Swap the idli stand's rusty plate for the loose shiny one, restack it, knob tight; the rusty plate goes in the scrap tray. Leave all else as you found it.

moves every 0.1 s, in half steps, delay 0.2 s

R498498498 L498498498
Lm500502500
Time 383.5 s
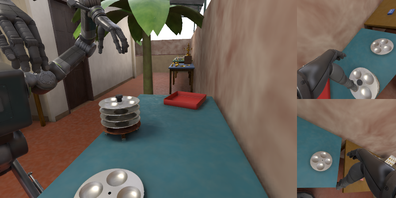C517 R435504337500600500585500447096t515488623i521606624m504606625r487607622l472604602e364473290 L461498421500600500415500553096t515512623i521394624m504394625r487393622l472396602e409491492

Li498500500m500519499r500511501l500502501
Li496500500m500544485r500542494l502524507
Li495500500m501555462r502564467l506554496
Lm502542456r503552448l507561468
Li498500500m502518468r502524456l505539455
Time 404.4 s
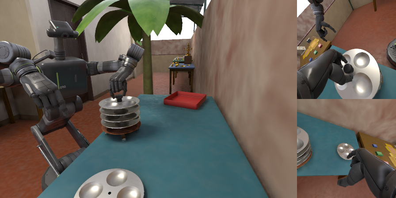C517 R420546379512598517580500440056t515498624i515595625m506544574r490540566l478539559e317516391 L463550436499600500578500562024t515480624i515426625m506456574r490460566l479461559e461522519

Lt500497500
Lt500497500i500504500
Lt500497500i500499500
L500498503500494500500t501491498i501509498m500500499r500500499l500500499
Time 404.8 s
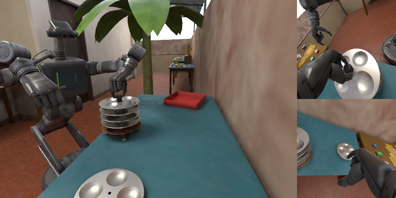C517 R420546379512598516580500440056t515498624i515595625m506544574r490540566l478539559e317516391 L463550436500600500580500560019t515477624i515429625m506456574r490460566l479461559e460522518

L500498503500462500500t501483495i502517495m500500497r500500497l500500497e521500539
L497498502500426500500t501481495i502519495l501500497
L498498504500404500500m500500497r500500497
L497498502498402501500t502481495i502518495m500500497r500500497l501499498e527478572
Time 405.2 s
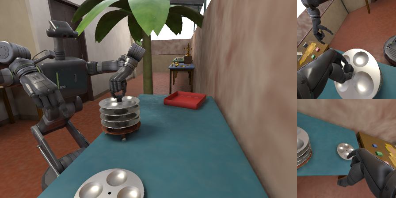C517 R420546379512598517580500440056t515498624i515595625m506544574r490540566l478539559e317516391 L463550436500600501569499573016t515475624i516431625m506456572r490460564l479461558e464521526

L498498501500400500500t503480494i503521494m500500497l500500498
L497498500500402500500i502520494m500500497r500500497l500500498
L497498500500400500500t503481495m500500497r500500497l500500498
L498498501500400500500e488464487
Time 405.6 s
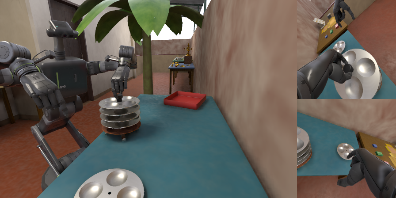C517 R420546379512598517580500440056t515498624i515595625m506544574r490540566l478539559e317516391 L462550436500600501507499600016t514474624i516431625m506456569r490460561l479460555e468515537

L500498500500396500500t504481495i503519495m500500497r500499498l500499498
L500498500500392500500
L500498500500386500500
L500500500500382500500i503518495m500499498r499499499l500499499
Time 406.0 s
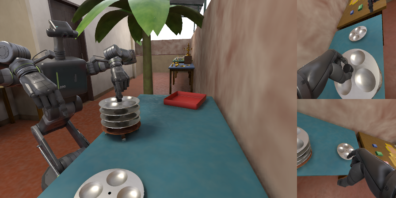C517 R420546379512598517580500440056t515498624i515595625m506544574r490540566l478539559e317516391 L462550436499600500441500581016t514475624i515431625m507456565r490460558l479460553e464507532

L500498500502380499500e437478405
L500498500502380499500
L500498500502380499500r500499499
L501498502500388500500
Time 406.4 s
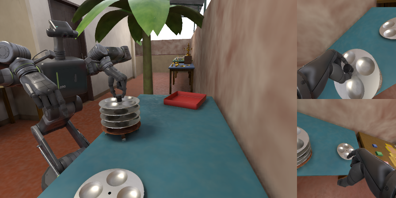C517 R420546379512598517580500440056t515498624i515595625m506544574r490540566l478539559e317516391 L463550435500600499401500512016t514475624i516431625m507455563r490459557l478459552e453503514

L500500503501402502500e421520417
L500502503502416503500e411508427
L500500503501434502500t504490498i501510498e413502437
L497498502500464500500t500499500i500501500
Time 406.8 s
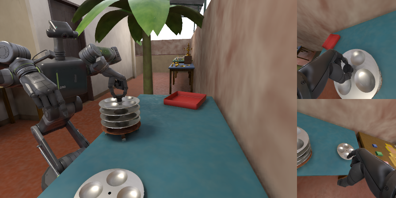C517 R420546379512598517580500440056t515498624i515595625m506544574r490540566l478539559e317516391 L463550435501600500418500443016t513474624i516431625m507455563r490458556l478459551e438506498

L497498502498486501500t500501500i500499500
L498500504500498503500t500502500i500499500
L498500504500514503500t500502500i500499500
L496500505501544502500t500503500i500498500e542480536
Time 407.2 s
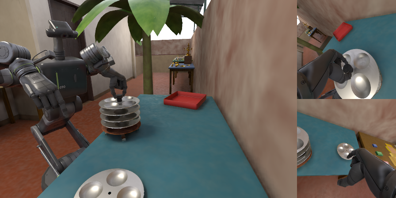C517 R420546379512598517580500440056t515498624i515595625m506544574r490540566l478539559e317516391 L464550435501600500433500425019t512476624i516429625m507455563r490458556l478459551e432506494

L496498505500566500500t501506500i500495500m500501504r500501502l500501502e567486553
L498496504498582501500t502505500m500501506r500502506l500501503e577496567
L500498503498598501500i499498500m500500506r500501506
L500496503498612501500m500500506r500500503l501502504
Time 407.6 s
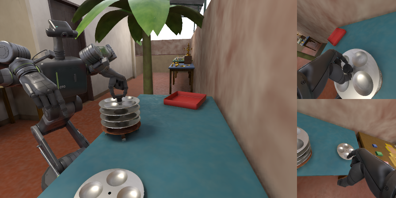C517 R420546379512598517580500440056t515498624i515595625m506544574r490540566l478539559e317516391 L463550435501600500413501451025t513480624i516426625m507456565r490459558l478459552e444503504

L496496505500616500500m500500506r500500502
L496498505500618500500t501500500r500500502l501501503e564508592
L498500504500618500500r500501503
L498498504500616503500r500500502l500500502e549530579
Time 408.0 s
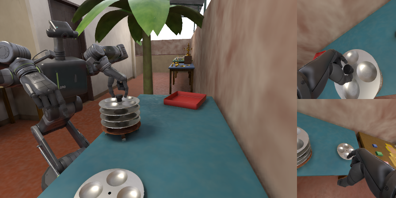C517 R420546379512598517580500440056t515498624i515595625m506544574r490540566l478539559e317516391 L463550435500600500403500526027t514482624i515425625m507456573r490460563l479461557e458503522

L498502504500612503500r500500502
L500500503498608501500
L500500503498604501500l500500501
L500498503498600501500e511548502
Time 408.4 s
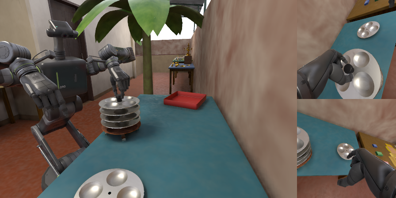C517 R420546379512598517580500440056t515498624i515595625m506544574r490540566l478539559e317516391 L463550436500600500451500587027t515482624i515425625m507456574r490460566l479461559e467510536

L500498503500598503500
L500498503500598500500
L500500503500602500500
L500500503500602500500
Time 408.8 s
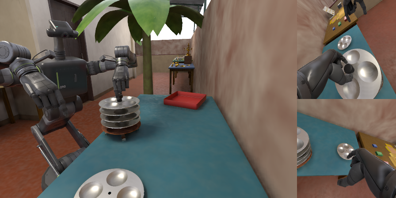C517 R420546379512598517580500440056t515498624i515595625m506544574r490540566l478539559e317516391 L463550436499600500519500598027t515482624i515425625m507456574r490460566l478461559e467519533

L498498504498598501500t500498500i500503500
L495498504498566501500t500496500i500505500
L498498504499528498500i500505500
Lt500496500i500505500
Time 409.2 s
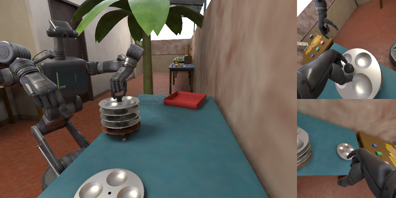C517 R420546379512598517580500440056t515498624i515595625m506544574r490540566l478539559e317516391 L463550436499600500576501565025t515481624i515426625m507456574r490460566l478461559e460522518

Lt500499500i500502499
Lt500492499i501509498m500500499r500500499l501499499
Lt501486497i502516496m500500497r500500497l501500497
Lt502481496i503520495
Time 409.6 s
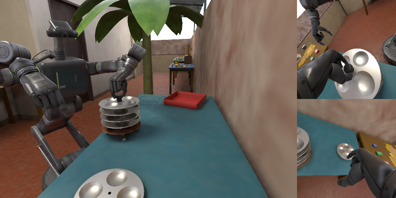C517 R420546379512598516580500440056t515498624i515595625m506544574r490540566l478539559e317516391 L463550436500600500580500560020t515478624i515430625m507456574r490460566l478461559e460522517

L500498503500480500500m500500497r500500497l501500497
L500498503500444500500t502481495m500500497r500500497l501500497
L501498504500414500500t502480495m500500497e543500581
L501498504500404500500m500500497r500500497l500500498
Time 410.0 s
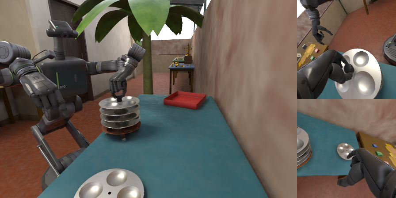C517 R420546379512598517580500440056t515498624i515595625m506544574r490540566l478539559e317516391 L463550436500600501574500567017t515477624i516433625m507456570r490460563l479461556e463522522

L500498503500400500500i502519494m500500497r500500497l500500498
L498498504499400498500
L498498504499400498500m500500497r500499498l500499498
L498498504498398501500
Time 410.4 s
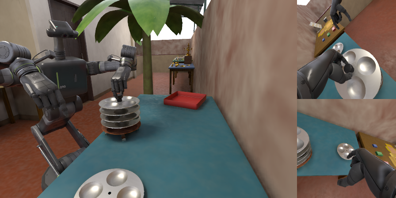C517 R420546379512598517580500440056t515498624i515595625m506544574r490540566l478539559e317516391 L463550436500600501517499599017t515476624i516432625m507456567r490460559l479461553e468518536

L498498501498394501500e486468478
L498498501500392500500m500499498r499499499l500499499
L498498501502388499500
L498498501502384499500
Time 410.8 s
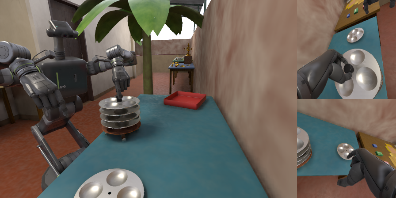C517 R420546379512598517580500440056t515498624i515595625m506544574r490540566l478539559e317516391 L463550436499600499448500585017t514476624i515432625m507456564r490459558l479460552e466511533

L498498501500382500500t504481495r500499499l500499500e442464411
L498498501500382500500
L498496501502382499500
L498498501503386500500e423512403
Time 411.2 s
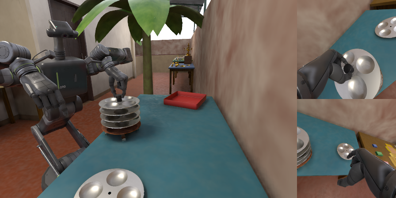C517 R420546379512598517580500440056t515498624i515595625m506544574r490540566l478539559e317515391 L463550436500600499403500522017t514476624i515432625m507455563r490458557l478459551e456505517

L497498502501394502500
L497498502501404502500t505484496i502516495r500499499e411502421
L497498502500434500500t502493499i501507499e426490441
L496496501500468500500t500501500i500499500r500501500
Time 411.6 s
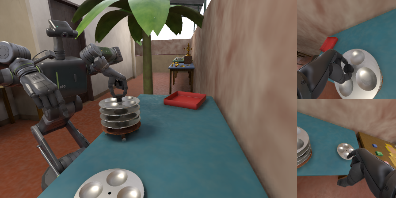C517 R420546379512598517580500440056t515498624i515595625m506544574r490540566l478539559e317516391 L463550436500600499414500449017t513476624i515432625m507455563r490458556l478458551e441506500

Lr500501500
L498498504501502502500t500502500i500499500
L498498504501530502500t500503500i500499500
L497498502500564500500t501505500i501496500m500500501r500500501e555488551
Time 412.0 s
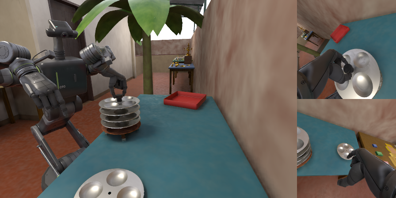C517 R420546379512598517580500440056t515498624i515595625m506544574r490540566l478539559e317516391 L463550436501600500427500432020t513477624i515430625m507455563r490458556l478458551e436505497

L498496504500590500500i500495500m500501505r500500503l500500503
L499498506498604501500t502503500m500502507r500501504l500501504
L499496506500612500500m500502508r500501507l501503504e569484589
L498498504500614500500m500500506l501502504
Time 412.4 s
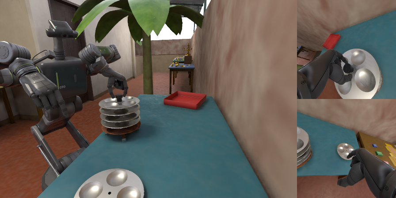C517 R420546379512598517580500440056t515498624i515595625m506544574r490540566l478539559e317516391 L463550435501600500404501472026t513482624i515425626m507456566r490458558l478458553e449502510

L497498502501614502500m500499504r500500504l500500503e557508587
L498500501500614503500r500500502l500500503
L500498503498612501500r500500502e546530575
L501500504498610501500m500500501
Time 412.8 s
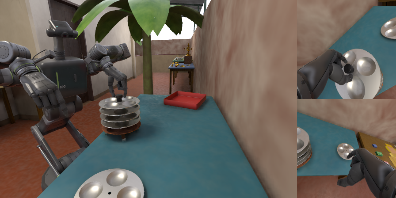C517 R420546379512598517580500440056t515498624i515595625m506544574r490540566l478539559e317515391 L463550436500600500413500550027t515482624i515424626m507456573r490459564l478460557e461503528

L500498503498606501500l501500501
L501498502498602501500
L500498503500596500500
L500500503500598500500
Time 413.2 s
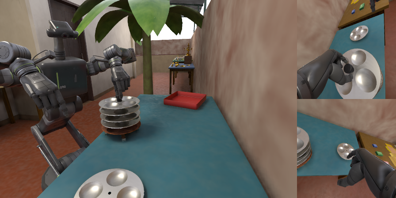C517 R420546379512598517580500440056t515498624i515595625m506544574r490540566l478539559e317516391 L463550436500600500471500596027t515482624i515424626m507456574r490459566l479461559e467512537

L500498503500600500500
L500500503500600500500
L500498503500602500500
L498498501498594501500t500497500i500505500
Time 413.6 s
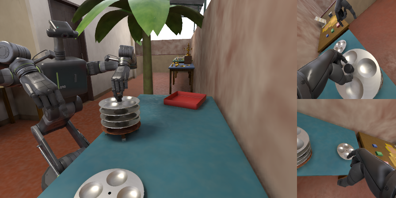C517 R420546379512598517580500440056t515498624i515595625m506544574r490540566l478539559e317516391 L463550436500600500538500592027t515482624i515424626m507456574r490459566l479461559e466521530

L497498502498558501500t500495500i500506500
L498498504500524500500i500506500
L502498506t500500501i500506500
Lt501497500i501504499
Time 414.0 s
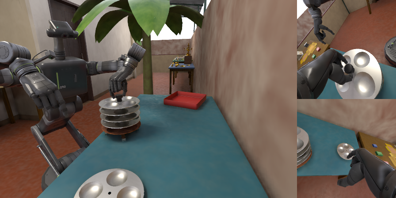C517 R420546379512598517580500440056t515498624i515595625m506544574r490540566l478539559e317516391 L463550435499600500579501561022t515480624i515428626m507456574r490459566l479461559e460521517

Lt501489498i501512497m500500497r500500497l500500498
Lt502481495i503518494
Lt501481495i502519494m500500497r500500497l501500497
L500498503499472498500t501481495i502519494m500500497r500500497
